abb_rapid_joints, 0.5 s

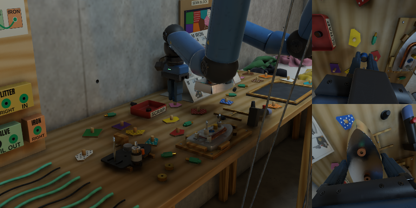R joints -19 15 92 0 -107 -82, 505 -73 140, -1 0 -100, -98 -18 1, 90. L joints -10 7 97 0 -105 -70, 475 147 109, -2 0 -100, -98 -18 2, 21. Torso joints 845. Base. Camera -623 858 536, 82 -47 -33, -50 -86 -2
T_ROB_R: MoveAbsJ [-18.5,14.8,92.4,0.1,-107.2,-81.7], vmax, fine, tool0;
T_ROB_R: g_MoveTo 89.6;
T_ROB_L: MoveAbsJ [-10.1,7.1,97.0,0.0,-104.8,-69.5], vmax, fine, tool0;
T_ROB_L: g_MoveTo 20.7;
Set_torso [845.0];
Set_base [0.0,0.0,0.0];

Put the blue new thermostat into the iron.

T_ROB_R: MoveAbsJ [-18.4,15.3,91.5,0.2,-107.0,-81.8], vmax, fine, tool0;
T_ROB_R: g_MoveTo 79.6;
T_ROB_L: MoveAbsJ [-10.0,7.3,96.6,0.1,-104.3,-69.6], vmax, fine, tool0;
T_ROB_L: g_MoveTo 14.8;
Set_base [-99.1,-50.6,5.8];
